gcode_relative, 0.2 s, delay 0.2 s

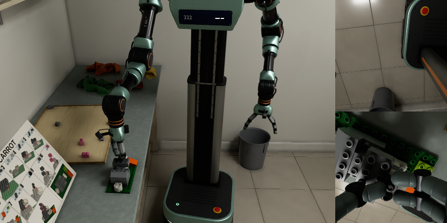R 554 -278 890, 3 1 -100, -81 -59 -3, 5, tips 0 -14 130, 12 8 131, -12 9 131. L 67 301 787, 0 0 -100, 0 -100 0, 126, tips 0 75 145, 12 -74 147, -12 -74 147. Base. Camera 1544 147 1681, -85 -19 -49, -21 98 -2

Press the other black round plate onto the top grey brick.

T1 G91 G1 X-0.5 Y-0.3 Z-1.8 A0.0 B0.0 C0.0 S0.4
